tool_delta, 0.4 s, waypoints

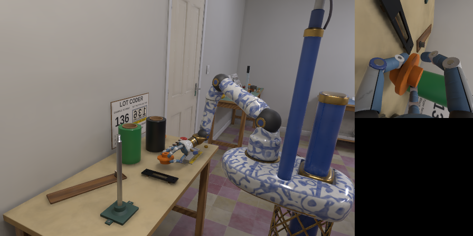R -10 568 1175, -77 38 -51, -55 -80 23, 54, tips 0 -19 147, 20 12 147, -54 31 150. Base. Camera 651, 2 28 96, 100 -6 0

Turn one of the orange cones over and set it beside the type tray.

R574587528500528575485t500506498i500500500m514491501 B500500500
